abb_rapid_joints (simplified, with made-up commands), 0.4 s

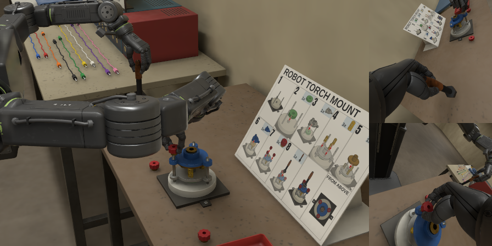R joints 95 34 -103 88 131 -69 -79, 475 -66 133, 0 0 -100, -53 85 0, 20, tips 13 21 104, 20 54 105, 5 53 105, -8 36 47, -18 35 43. L joints 103 87 -99 109 104 -58 -21, 463 361 190, 0 0 -100, -76 65 0, 15, tips 13 -24 104, 18 -53 106, 3 -50 105, -10 -45 102, -23 -46 92. Torso joints 703. Base. Camera 260 -1041 715, 22 86 -46, 97 -25 -2
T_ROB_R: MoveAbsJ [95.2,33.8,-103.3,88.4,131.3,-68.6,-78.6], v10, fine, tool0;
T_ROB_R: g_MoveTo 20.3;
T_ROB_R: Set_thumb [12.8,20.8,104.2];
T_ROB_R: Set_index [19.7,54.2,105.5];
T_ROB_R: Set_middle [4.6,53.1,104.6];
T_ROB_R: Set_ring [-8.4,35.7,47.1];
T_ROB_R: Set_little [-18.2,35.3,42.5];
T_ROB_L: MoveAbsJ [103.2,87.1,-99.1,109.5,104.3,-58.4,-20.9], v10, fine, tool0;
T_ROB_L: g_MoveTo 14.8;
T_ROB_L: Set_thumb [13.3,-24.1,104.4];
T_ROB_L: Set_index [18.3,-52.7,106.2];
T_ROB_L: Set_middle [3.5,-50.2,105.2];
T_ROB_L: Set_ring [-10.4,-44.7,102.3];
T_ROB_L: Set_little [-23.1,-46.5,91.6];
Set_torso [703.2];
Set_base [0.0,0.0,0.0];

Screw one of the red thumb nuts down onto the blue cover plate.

T_ROB_R: MoveAbsJ [94.5,34.0,-103.2,88.2,131.4,-68.5,-79.1], v10, fine, tool0;
T_ROB_R: g_MoveTo 5.5;
T_ROB_R: Set_thumb [14.8,41.0,98.1];
T_ROB_R: Set_index [18.4,42.7,101.7];
T_ROB_R: Set_middle [4.6,46.1,101.4];
T_ROB_R: Set_ring [-8.6,36.0,47.1];
T_ROB_R: Set_little [-17.6,34.6,43.3];
T_ROB_L: MoveAbsJ [103.2,87.0,-99.1,109.5,104.3,-58.5,-20.9], v10, fine, tool0;
T_ROB_L: g_MoveTo 0.0;
T_ROB_L: Set_thumb [15.6,-38.3,100.3];
T_ROB_L: Set_index [17.1,-39.2,101.7];
T_ROB_L: Set_middle [3.0,-48.3,104.4];
T_ROB_L: Set_ring [-10.4,-44.6,102.3];
T_ROB_L: Set_little [-23.0,-46.5,91.6];
Set_base [-0.1,0.0,0.0];
